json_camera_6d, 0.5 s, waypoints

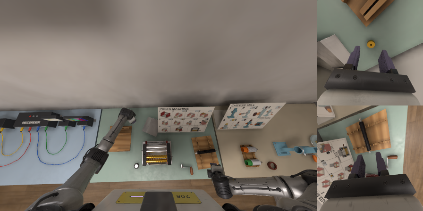R 351 399 672, 28 8 96, 2 100 -9, 30. L -232 121 925, 0 36 93, -65 -71 28, 50. Base. Head 0 69. Camera 1875, 0 -36 -93
{"right": {"position": [0.351, 0.399, 0.672], "rotation": [0.961, -0.040, -0.274, 0.016, 0.996, -0.088], "gripper": 0.030}, "left": {"position": [-0.232, 0.121, 0.925], "rotation": [-0.762, 0.604, -0.236, -0.648, -0.710, 0.277], "gripper": 0.050}, "base": [0.000, 0.000, 0.000], "head": [0.002, 1.200]}

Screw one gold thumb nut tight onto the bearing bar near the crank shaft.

{"right": {"position": [0.351, 0.399, 0.672], "rotation": [0.961, -0.040, -0.274, 0.016, 0.996, -0.088], "gripper": 0.030}, "left": {"position": [-0.226, 0.137, 0.997], "rotation": [-0.747, 0.619, -0.245, -0.665, -0.694, 0.275], "gripper": 0.050}, "base": [0.000, 0.000, 0.000], "head": [0.005, 1.200]}
